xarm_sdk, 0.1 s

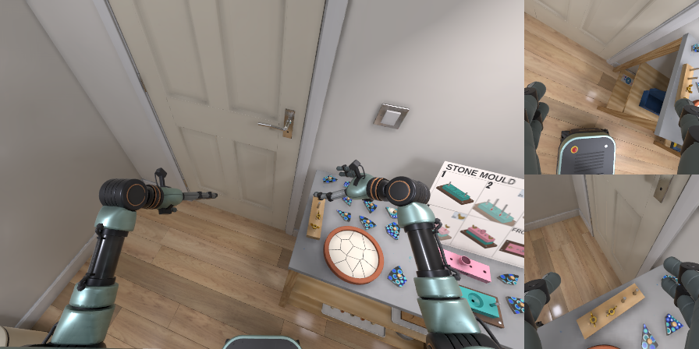R 574 -210 256, 58 51 -63, 70 -71 7, 105, tips 0 -62 146, 12 60 147, -12 60 147. L 513 222 235, 45 -34 -83, 2 -92 39, 126, tips 0 75 145, 12 -74 147, -12 -74 147. Base. Camera 129 1 856, 62 1 -78, 1 -100 0
right.set_servo_cartesian([574.0, -210.0, 255.6, 173.3, -50.6, 49.8])
right.set_gripper_position(710)
right.move_thumb(0.0, -62.1, 145.8)
right.move_index(11.5, 60.4, 147.0)
right.move_middle(-11.5, 60.4, 147.0)
left.set_servo_cartesian([513.0, 221.7, 235.5, 154.5, -23.7, 12.3])
left.set_gripper_position(850)
left.move_thumb(0.0, 75.1, 145.4)
left.move_index(11.5, -74.1, 146.5)
left.move_middle(-11.5, -74.1, 146.5)
base.move(0.0, 0.0, 0.0)

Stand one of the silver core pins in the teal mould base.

right.set_servo_cartesian([578.0, -212.5, 244.1, 161.6, -45.0, 64.0])
right.set_gripper_position(606)
right.move_thumb(0.0, -56.1, 145.8)
right.move_index(11.5, 49.4, 147.0)
right.move_middle(-11.5, 49.4, 147.0)
left.set_servo_cartesian([512.9, 221.4, 235.5, 154.5, -23.7, 12.3])
base.move(0.1, 0.1, 0.0)
